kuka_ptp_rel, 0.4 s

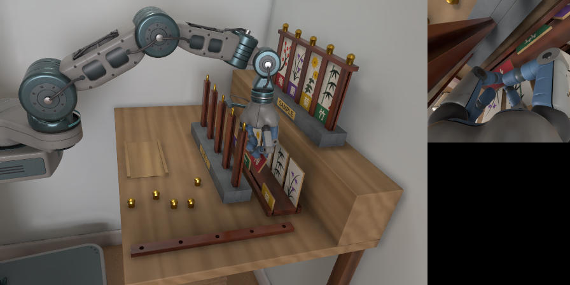R joints 43 -40 53 57 22 68 -16, 688 -198 103, 0 -14 -99, 99 -12 1, 0, tips 0 2 151, 21 0 125, 0 19 162, -21 0 125. Torso joints 586. Base. Camera 250 -878 595, 35 79 -50, 93 -36 9

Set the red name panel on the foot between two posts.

PTP_REL {A1 -9.03, A2 3.86, A3 -7.36, A4 -0.90, A5 10.42, A6 5.23, A7 -6.30}
GRIP(0.2)
